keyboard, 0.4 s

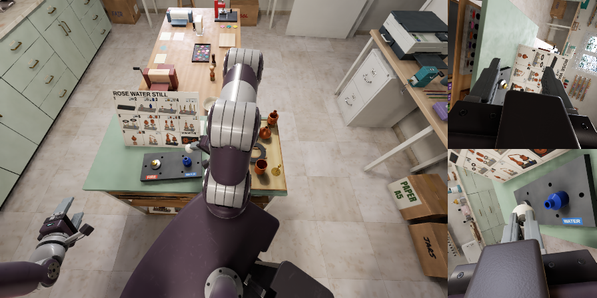R -126 690 411, -74 59 33, 60 79 -8, 11. L -513 649 141, -30 49 82, -7 -86 50, 64. Base. Head -55 60. Camera 880, 0 86 50, 100 0 0

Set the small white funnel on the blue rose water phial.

R> a56 r9 s40 k6 q13 j7 x11 L> d50 r3 w7 i9 e4 l12
